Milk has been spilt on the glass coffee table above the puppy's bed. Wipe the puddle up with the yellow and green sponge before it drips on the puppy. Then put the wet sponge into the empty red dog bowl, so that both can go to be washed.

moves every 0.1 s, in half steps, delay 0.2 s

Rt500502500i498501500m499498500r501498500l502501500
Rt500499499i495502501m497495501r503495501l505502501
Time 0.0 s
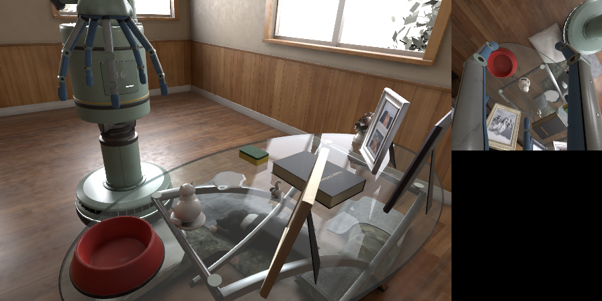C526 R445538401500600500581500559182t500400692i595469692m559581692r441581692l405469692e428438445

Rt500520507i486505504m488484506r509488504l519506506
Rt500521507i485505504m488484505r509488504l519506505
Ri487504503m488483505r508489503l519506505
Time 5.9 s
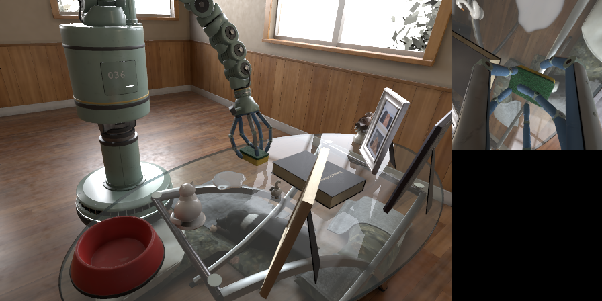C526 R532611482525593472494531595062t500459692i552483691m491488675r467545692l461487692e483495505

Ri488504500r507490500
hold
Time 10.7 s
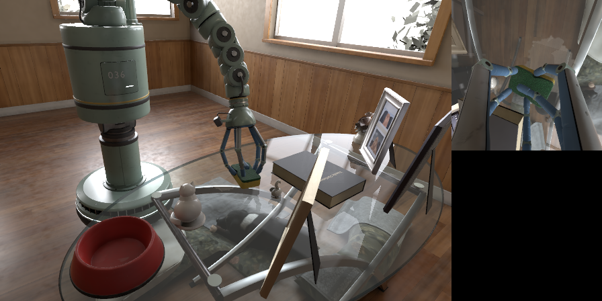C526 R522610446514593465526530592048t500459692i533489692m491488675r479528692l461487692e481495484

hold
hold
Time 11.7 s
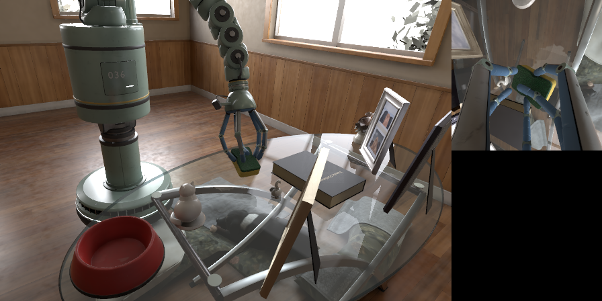C526 R520595443514592465527531591048t500459692i533489692m491488675r479528692l461487692e481480485

R440448431497506501500
R431474423499508502500
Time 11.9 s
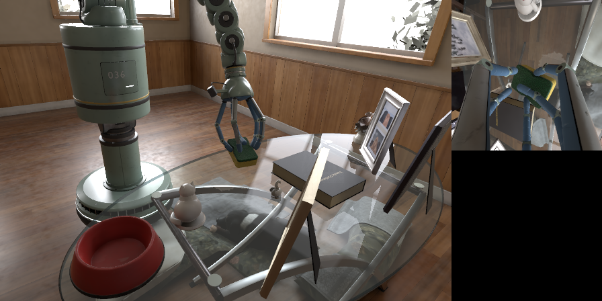C526 R517587440514593465528530591048t500459692i533489692m491488675r479528692l461487692e479470484

R430488418498508499500
R429500417497508501500
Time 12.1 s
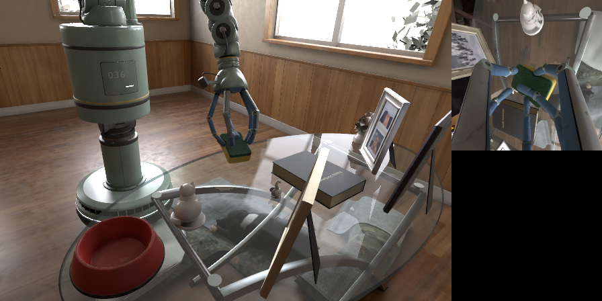C526 R510579431513592464530531590048t500459692i533489692m491488675r479528692l461487692e475464480

R427502417497508501500
R426502418497506501500
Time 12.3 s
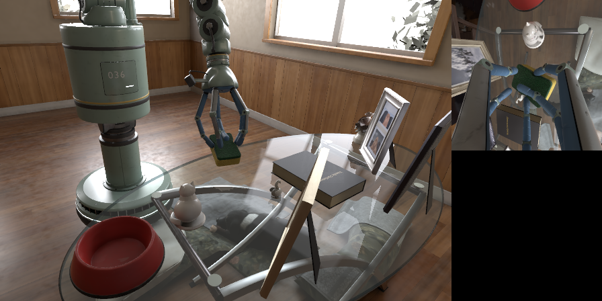C526 R502577423512592463533531589048t500459692i533489692m491488675r479528692l461487692e470463474

R426500418496506498500
R429498417496508498500
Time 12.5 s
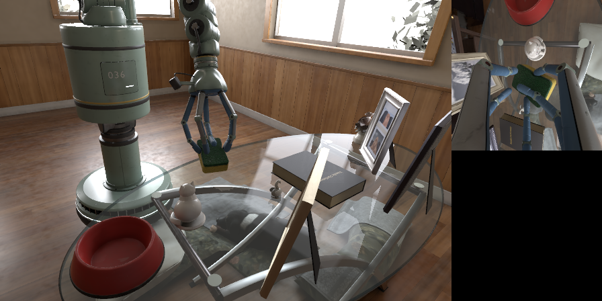C526 R494578414511592462536532588048t500459692i533489692m491488675r479528692l461487692e465463467

R429500417496508500500
R429498416496506500500
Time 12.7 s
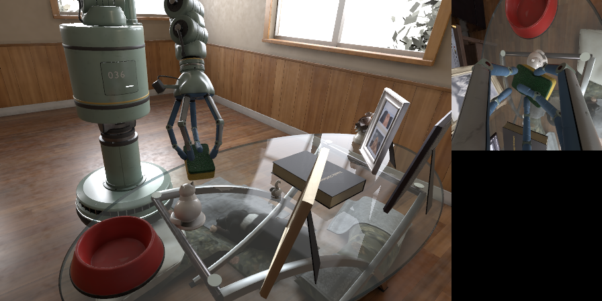C526 R488578407511592462537532587048t500459692i533489692m491488675r479528692l461487692e459464460

R428496415496506500500
R427498417498508499500
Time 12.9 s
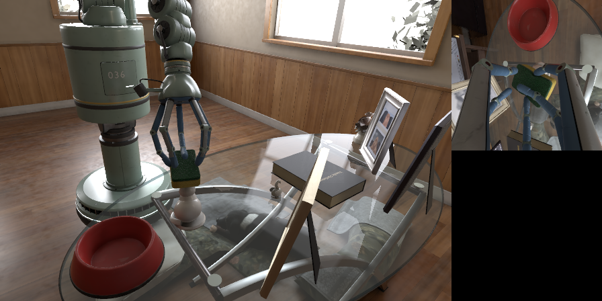C526 R478578396510591460540533586048t500459692i533489692m491488675r479528692l461487692e453465454

R428504419498508499500
R430512418496506500500
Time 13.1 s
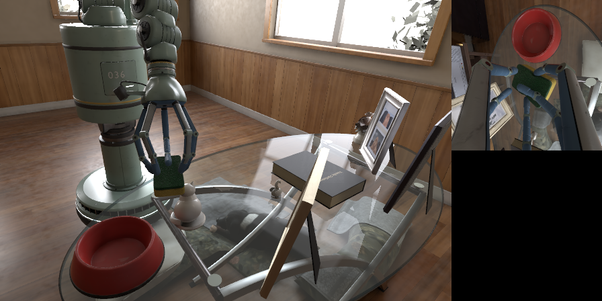C526 R471577387509591459542534584048t500459692i533489692m491488675r479528692l461487692e447466449

R434526424496506500500
R446544438496506500500
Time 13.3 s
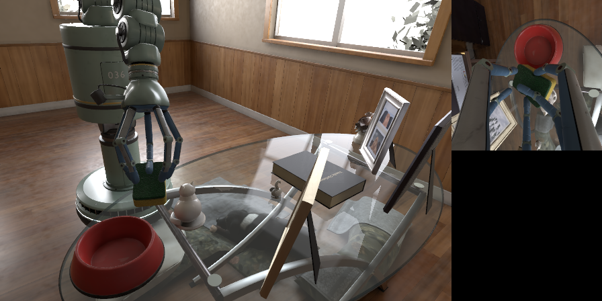C526 R463578378508591459545533583048t500459692i533489692m491488675r479528692l461487692e440468444

R460562457
R477558473498502499500
